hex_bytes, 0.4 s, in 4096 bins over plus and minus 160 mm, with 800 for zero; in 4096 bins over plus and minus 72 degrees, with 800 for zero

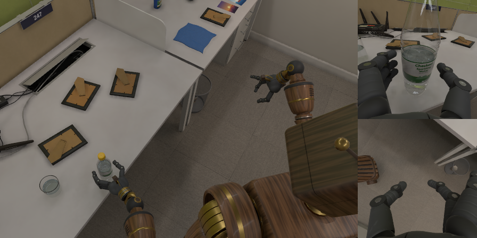R 507 1089 929, -43 90 4, -12 -11 99, 46, tips 0 -33 145, 23 103 129, 0 30 147, -23 103 129. L -227 1258 560, -65 14 74, 75 0 66, 87, tips 0 53 145, 23 -52 147, 0 -52 147, -23 -52 147. Camera 2086, 8 82 57, 100 -9 0

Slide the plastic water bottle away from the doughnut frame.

81E81E8158018007FDA298008008008008008008008008008008008008017E6805803800800608800798801800861800800861800800861800
